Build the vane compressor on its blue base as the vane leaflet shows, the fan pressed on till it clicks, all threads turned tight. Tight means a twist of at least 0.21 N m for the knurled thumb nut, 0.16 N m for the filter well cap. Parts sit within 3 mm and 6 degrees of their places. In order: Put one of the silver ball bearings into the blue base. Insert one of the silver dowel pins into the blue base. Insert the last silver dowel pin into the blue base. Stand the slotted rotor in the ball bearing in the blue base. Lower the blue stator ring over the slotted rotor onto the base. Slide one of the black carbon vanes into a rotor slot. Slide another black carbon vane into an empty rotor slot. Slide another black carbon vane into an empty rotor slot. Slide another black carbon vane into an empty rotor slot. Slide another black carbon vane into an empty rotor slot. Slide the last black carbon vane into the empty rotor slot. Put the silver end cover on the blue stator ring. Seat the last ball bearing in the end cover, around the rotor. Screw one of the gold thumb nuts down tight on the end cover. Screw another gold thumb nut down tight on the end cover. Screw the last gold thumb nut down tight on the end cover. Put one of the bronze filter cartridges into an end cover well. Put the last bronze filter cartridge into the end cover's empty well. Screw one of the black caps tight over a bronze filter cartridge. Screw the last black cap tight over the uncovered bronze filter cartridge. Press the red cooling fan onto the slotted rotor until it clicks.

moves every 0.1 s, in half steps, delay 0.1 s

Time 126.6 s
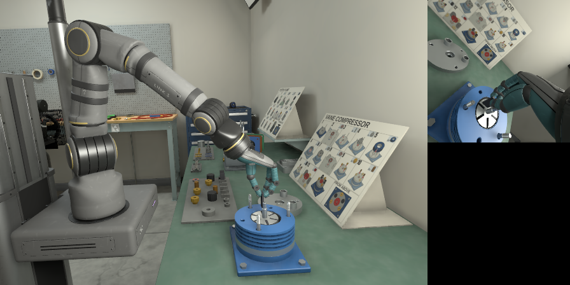C511 R527557387504600500600496503000t513533604i520545605m505545605e434469397

hold
R501506501500500503500
R501510501
R504516501502500504500
R504516501
R503516500
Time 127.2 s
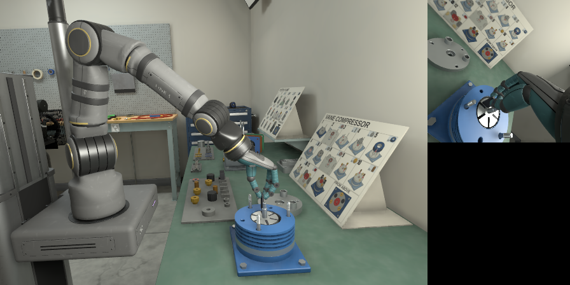C511 R527559387503600500600497503000t513533604i520545605m505545605e435470396

R500514500
R500514500
R500514500
hold
hold
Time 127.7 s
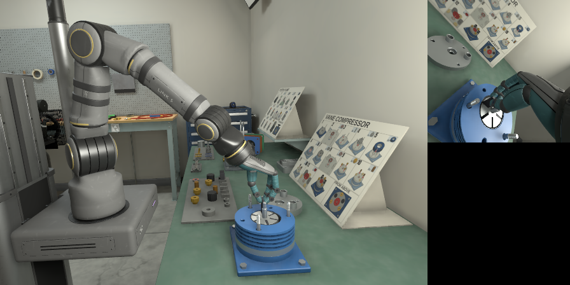C511 R527562387502600501600498503000t513533604i520545605m505545605e437470394

hold
hold
R500512500497500500500
R501524501494500500500
R500532503493500499500
R500530503493500499500
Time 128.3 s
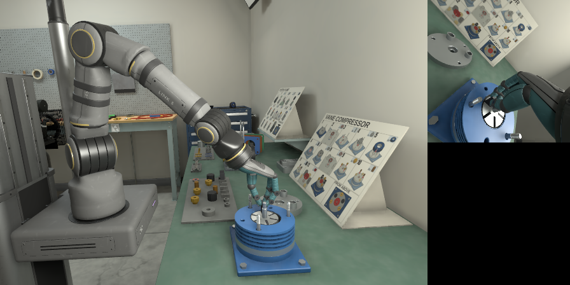C511 R527563387502600500600498503000t513533604i520545605m505545605e438471394

hold
hold
R500504500
hold
hold
Rt501504499i500498499m500498499
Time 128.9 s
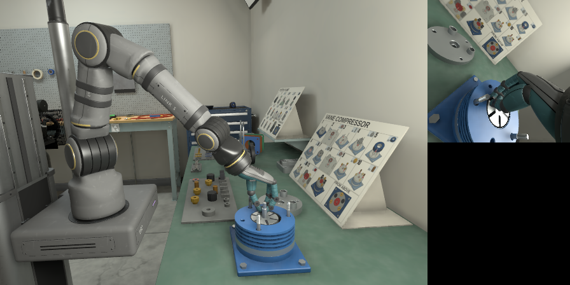C511 R527568388503600496600497503000t512533604i520545605m505546605e440471393

Rt500501500i500499500m500499500
Rt500499500i500501500m500501500
Rt500498500m500501500
Rt500497500i500502500m500502500
Rt500496500i500503500m500502500
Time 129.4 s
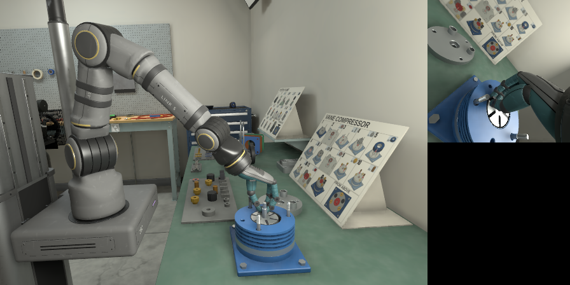C511 R527568388503600496600497503002t512533604i520547606m506547606e440471393

Rt500494501i500505500m500504500
Rt500494501i500505500
Rt500493501i500505500
Rt500493501
Rt500493501
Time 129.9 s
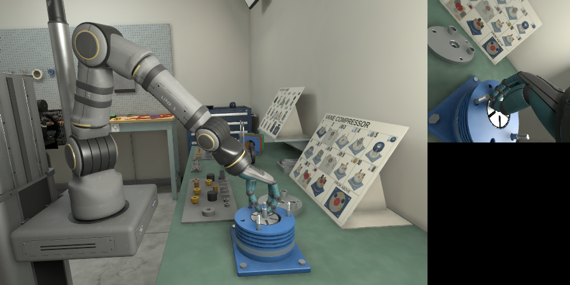C511 R527568388503600496600497503008t512530604i520551605m506551606e440471393

Rt500493501
Ri500502501
hold
hold
R506480506500498500500
R515460517501492501500t500495502i500503501m500501500
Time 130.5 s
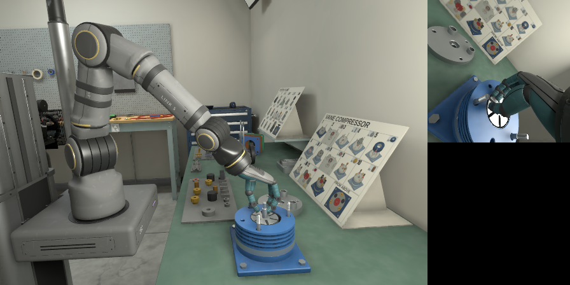C511 R527568388503600496600497503013t512526604i519552605m506551606e440471393

R534458549500480500500t500498501
R552474582501466501500t500502500i501500500
R559492609501454501500
R557498623501448501500t500503499i500498499
R541500631501444501500
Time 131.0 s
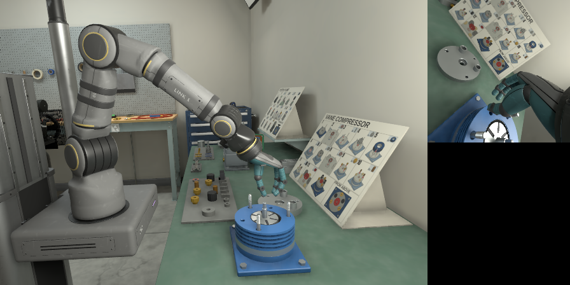C511 R534562399503600497598498519016t512524605i520554606m506552606e442472395

R529500635501444501500
R511500637501442501500
R495498639503440500500
R478498636503438500500
R464498631501440501500
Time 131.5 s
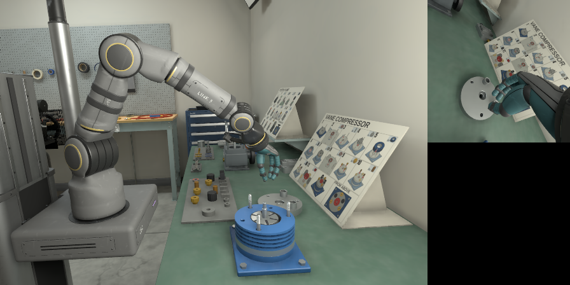C511 R538562430502600499580499560014t512526604i520552605m506552606e452477394

R451500627501440501500
R439500625501442501500
R432498621501444501500
R427498618500444503500
R426498615500446503500
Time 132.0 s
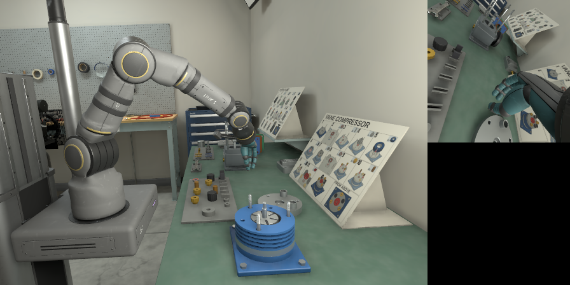C511 R527562456502600500548499588014t512526604i520552605m506552606e457479395

R425500616500446503500
R425500616501446501500
R426502612501446501500
R436518599501452501500
R448538578500462503500
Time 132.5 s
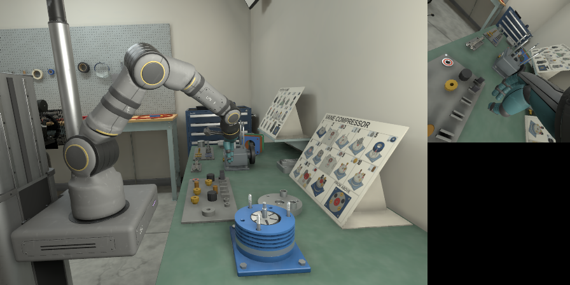C511 R512562480501600500511500599014t512526604i520552605m506552606e462482401

R467558549500476503500
R484562523
R494546506
R500524500501500499500
R500508497
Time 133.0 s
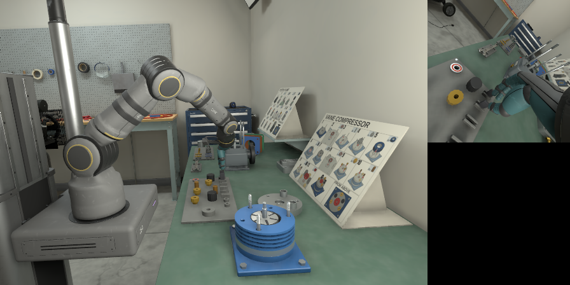C511 R506573489499600500497500600014t512526604i520552605m506552606e469489406

hold
hold
hold
R500510497500498500500
R500522497
R500530497500496500500
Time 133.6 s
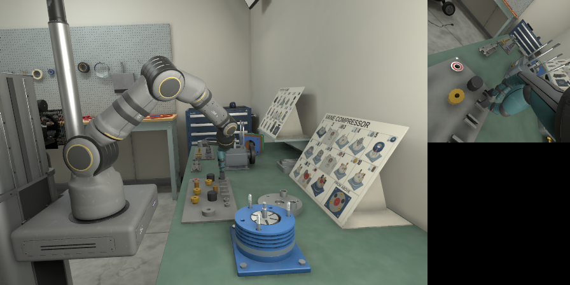C511 R506574489500600500497500600014t512526604i520552605m506552606e470490406

R499530499500498500500
R499520499
hold
R501502499
hold
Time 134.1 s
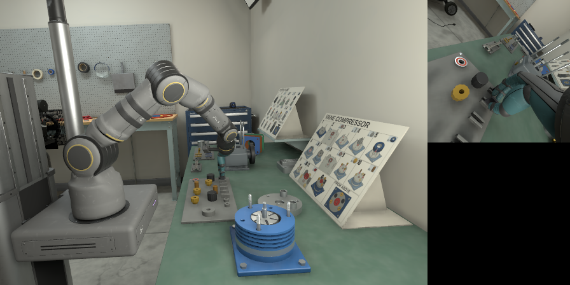C511 R506579488500600500496500600014t512526604i520552605m506552606e472492406

Rt500504500i500496500m500494499
hold
Ri500496500m500494500
Rt500504500i500495500m500495500
Rt500504500i500495500m500495500
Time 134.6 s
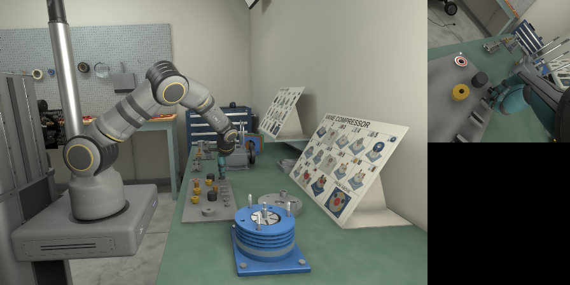C511 R506579488500600500496500600005t513529604i520548605m506546605e472492406

Rt500504500i500495500
Rt500501500i500498500m500499500
Rt501505498i500499499m499498498
Rt501506498i500499499m499497498
Rt501508498i499497499m499495498
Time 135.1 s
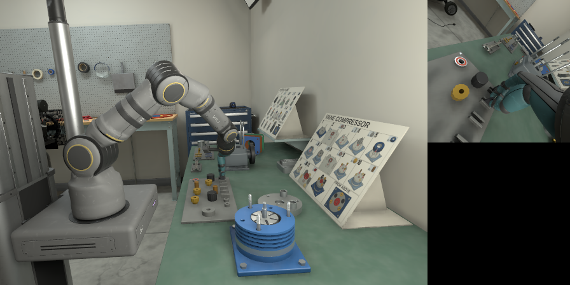C511 R506579488500600500496500600001t513531605i520545605m506544605e472492406

hold
Ri499496499
hold
hold
R500474497
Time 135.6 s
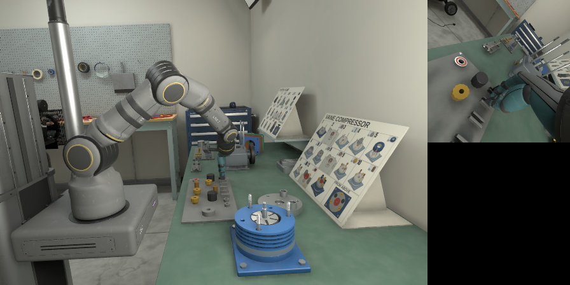C511 R506579488500600500496500600000t513531605i520545606m505544606e472492406

R501446496500502500500
R507408493500508500500
R515384487500518500500
R533376474500538500500
R549382461500556500500
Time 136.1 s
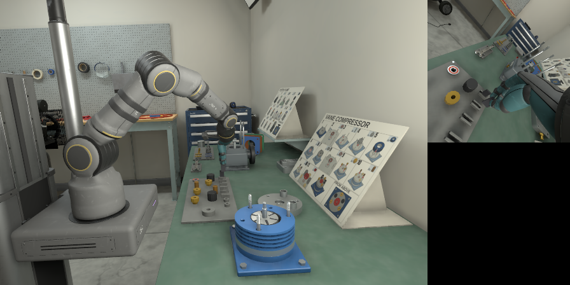C511 R508564487500600500502500600000t513531605i520545606m505544606e467486405

R564406447500574500500
R572432442501582501500
R576458437503588500500
R576476437501590499500
R573488435501590499500
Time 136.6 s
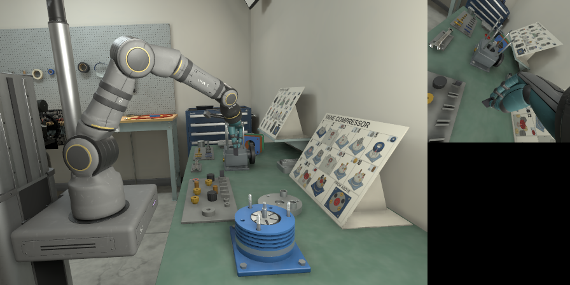C511 R521548476500600501553500585000t513531605i520545606m505544606e453476406

R568494432500590497500
R559498426500590497500
R550500424499592499500
R540500420499592499500t500507498
R532500417499592499500
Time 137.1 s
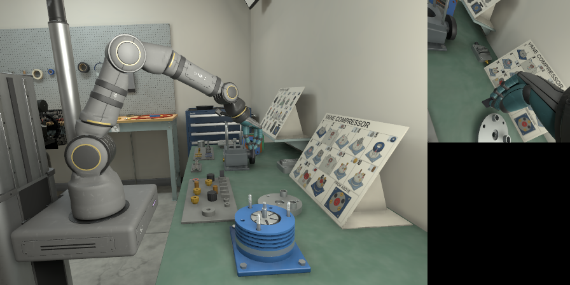C511 R534547462500600501594499535000t513531605i520545606m505544606e446473413

R522500413497590497500
R515500409497590497500
R508500405497590497500
R500500404499592499500
R493500400499592499500
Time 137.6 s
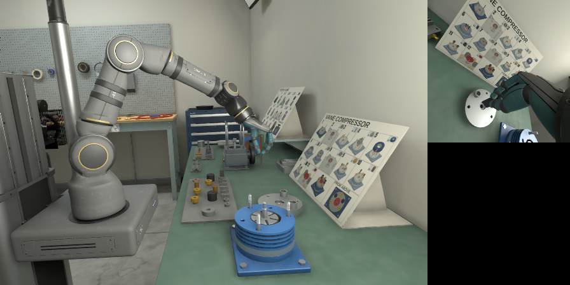C511 R538547444502600500596498471000t513531605i520545606m505544606e444473417

R486502398497592500500
R479502394496590502500
R473502392496590502500
R469502390496590502500
R468502389497592500500
